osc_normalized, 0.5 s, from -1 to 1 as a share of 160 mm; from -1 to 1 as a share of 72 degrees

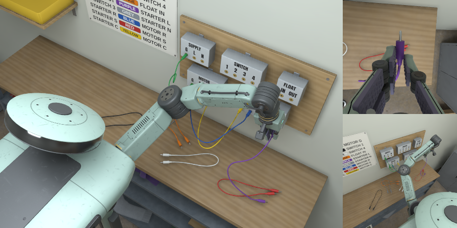R 639 -425 341, 28 -14 -95, 2 -99 15, 11. Base. Camera -202 -593 1410, 52 37 -77, 56 -83 -1

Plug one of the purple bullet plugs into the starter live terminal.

[0.293, 0.146, -0.437, 0.102, 0.092, -0.012, 1.00, 0.000, 0.000, 0.000]
